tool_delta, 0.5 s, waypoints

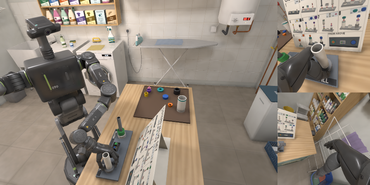R -464 335 314, 0 100 0, 59 0 -81, 96, tips 15 -12 123, 21 106 124, 4 106 125, -13 107 122, -28 104 102. L -200 762 444, 13 92 -37, -95 1 -32, 48, tips 15 -16 125, 24 -79 126, 6 -79 125, -10 -40 64, -21 -39 58. Base. Camera 1654, -3 57 82, 100 6 0

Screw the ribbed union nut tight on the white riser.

R500500500500500500500 L501498502453500609485t501482497i499510499m500510498r500500494l501499496 B500500500
